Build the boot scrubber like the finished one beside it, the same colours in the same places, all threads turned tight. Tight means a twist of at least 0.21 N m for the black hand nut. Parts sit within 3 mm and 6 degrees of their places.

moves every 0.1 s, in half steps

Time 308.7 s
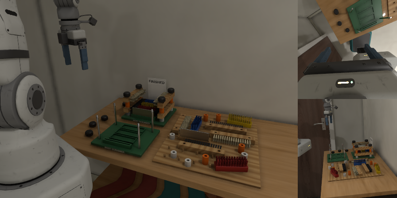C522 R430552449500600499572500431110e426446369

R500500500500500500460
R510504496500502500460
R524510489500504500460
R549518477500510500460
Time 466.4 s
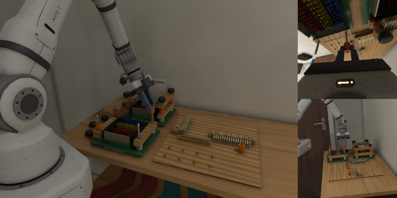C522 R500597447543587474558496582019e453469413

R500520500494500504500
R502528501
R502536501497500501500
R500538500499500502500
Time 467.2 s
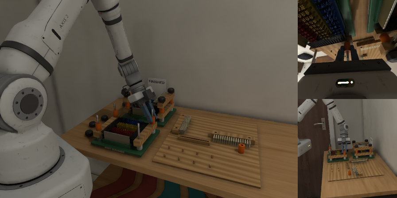C522 R500609447541587472558500582019e456478421

R500502500
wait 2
R500500500500500500512
R500498500
hold
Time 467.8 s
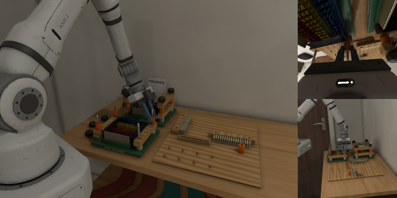C522 R500609447541587471558500582019e456478421

hold
hold
hold
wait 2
R500478500
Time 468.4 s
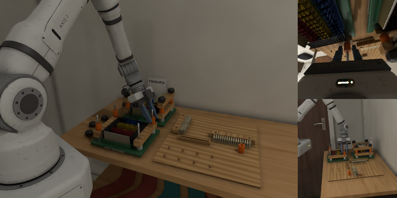C522 R500609447541587472558500582031e456478421

R501454498
R506432496
R517422492500500500504
R544432479
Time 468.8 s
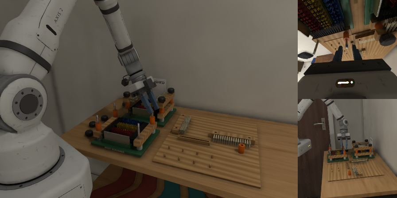C522 R502596447541587472558500582031e454470413

R571452465
R597476457
R612496452
R615512449498498499500
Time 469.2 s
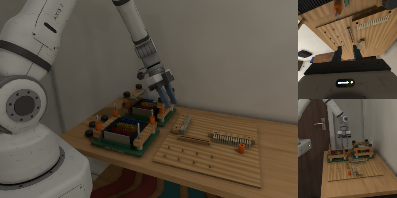C522 R521590438540587472558500582035e462468405

R615520449
R614528451
R613534450
R611540449
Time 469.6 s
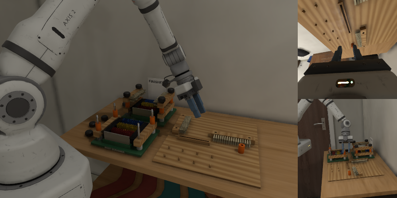C522 R543595429540587471557501582035e477474402

R609544453
R604548455
R596550458
R578548464
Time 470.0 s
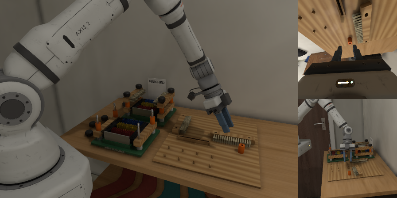C522 R569606418540587471557501582035e493486399

R561546474
R539538486
R520528493
R508514497
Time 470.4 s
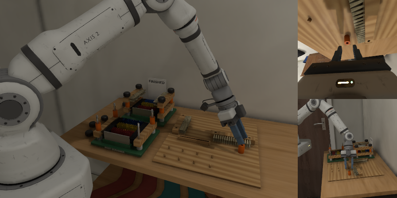C522 R578614414540587471557500582035e500494398

hold
R500500500
hold
R500502500
R500512500
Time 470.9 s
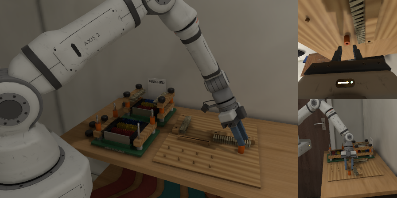C522 R579615413541587472557500582035e500495398

R500522500
R500528500500502500500
R500526500
R500520500
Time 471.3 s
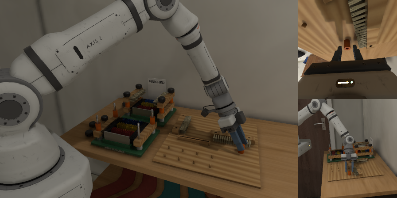C522 R579620413540587471558500582035e502499399

R498514499500500500465
R500506500500498500500
hold
hold
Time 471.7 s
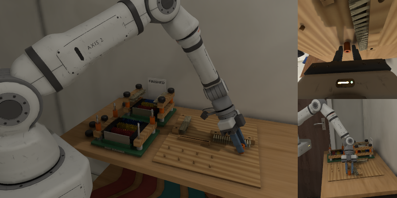C522 R579622414541587472557500582024e503500399

hold
hold
hold
hold
R496482500
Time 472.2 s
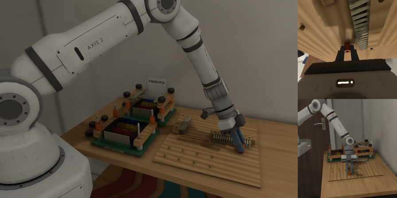C522 R579622413541587472557500582019e503500399

R487466501
R459456504
R430454507500502500500
R407452510
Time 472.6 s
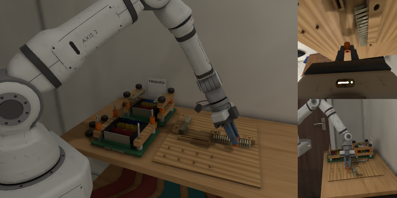C522 R570613414541587472557500582019e496490399

R391454510500504500500
R385458510
R384460511499504502500
R384462511499504502500
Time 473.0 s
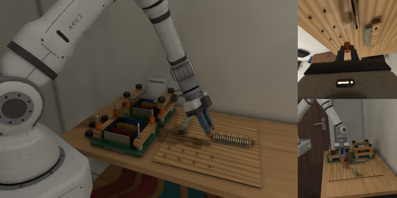C522 R549605416541587471559499581019e482476400

R382464513499504502500
R380464512499504502500
R380466512499504502500
R382468513501504503500
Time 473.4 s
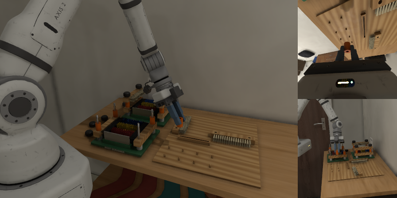C522 R521596419540586470561500579019e465465400

R382470511501504503500
R385474510499504502500
R393480511
R408488511500504500500
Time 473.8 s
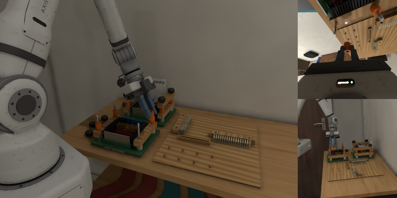C522 R496590421539587469563500578019e450459398

R425494507
R447502506
R468506504
R486506503
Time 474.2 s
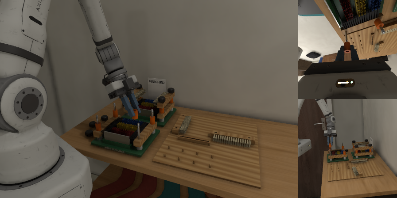C522 R484590422539586468564500577019e444457398

hold
hold
hold
R507502494503500499500
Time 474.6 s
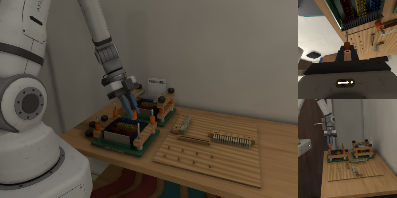C522 R484590422539587468564500577019e444458399

R514506487
R518506484503500497500
R517506486504500495500
R510506491
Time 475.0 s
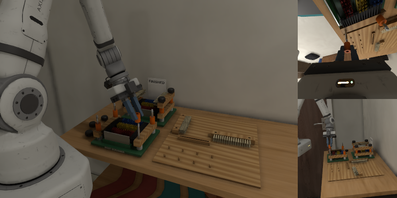C522 R487592419541587471564496577019e446457398

R502508496
R500510500
R500512500
R498512499
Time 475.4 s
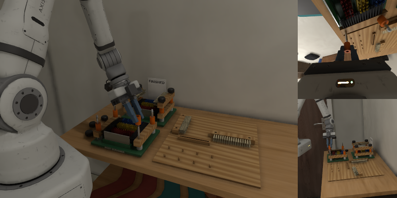C522 R487594419541587471564496577019e447458399

R496512498
R498512499
R498514499
R498516499498500504500
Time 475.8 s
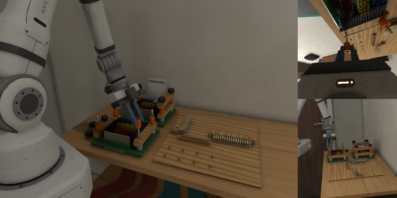C522 R487597419541586471564496577019e448460402

R500520500496502505500
R500528500496502505500
R500536500497500503500
R500540500
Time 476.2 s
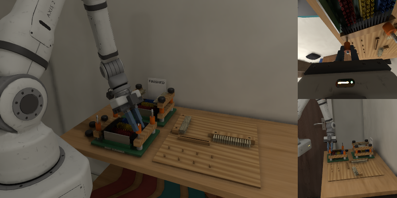C522 R487604419538587468564500577019e451464407

R500538500
R500530500
R500520500
hold
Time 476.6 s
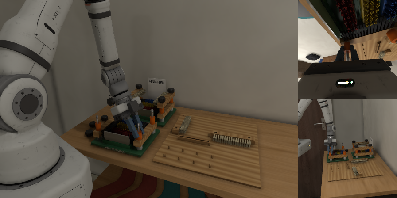C522 R487609419538587468564500577019e453469413

R500502500
hold
hold
R500500500499500502512
hold
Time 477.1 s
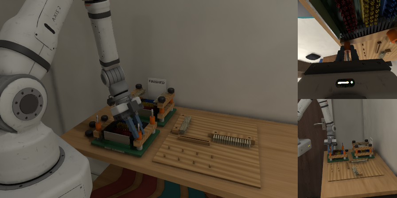C522 R487609419538587468564500577019e453469413

R500498500500500500500
hold
hold
hold
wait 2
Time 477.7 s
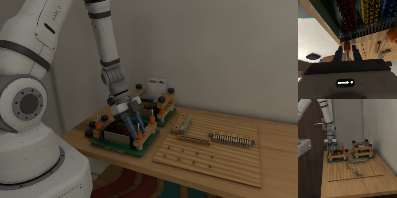C522 R487609419538587468564500577031e453469413

R500480500
R501456498
R499426497
R503410499500500500533
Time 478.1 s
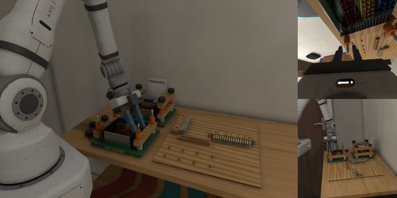C522 R487600419538587468564500577031e450463405

R518426503501498503500
R539458506504496506500
R576492511507492509500
R607510515510490513500
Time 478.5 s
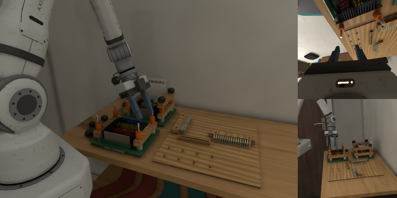C522 R493589420536589471562500578049e451457395

R619522516512488514500
R621526517513488514500
R619530516511488515500
R619532516511486515500
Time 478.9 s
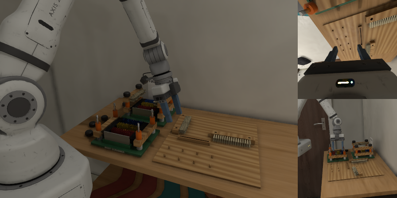C522 R522595424526595482555501584064e468464395

R617534515511486515500
R616536515511488515500
R616538515511488515500
R615540516509488515500
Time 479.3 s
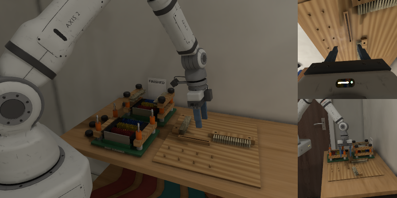C522 R544602427516598491548501588064e486477396

R608542516509488515500
R600542515509488515500
R585540510507490514500
R566538509504492510500
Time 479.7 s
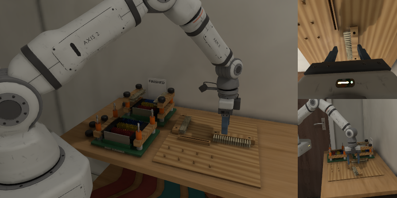C522 R569612430503600498539500592064e502496396

R539534506504494506500
R518528503
R506516501
R502506501500500500500
